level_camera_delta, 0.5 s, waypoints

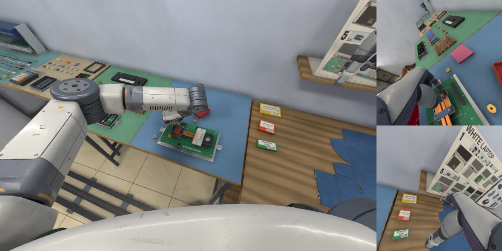R 416 208 325, 0 100 0, 73 0 68, 96, tips 15 -12 123, 21 106 124, 4 106 125, -13 107 122, -28 104 102. L -63 513 390, 1 100 1, 93 0 -36, 3, tips 15 -34 124, 16 -59 125, 7 -45 63, -10 -43 56, -22 -42 51. Base. Head -5 54. Camera 575, 0 81 59, 100 0 0

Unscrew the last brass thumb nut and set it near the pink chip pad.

R500500500500500500500 L500495500499484501497t503489497i501509497m500500500r500499500l500500500 B500500500
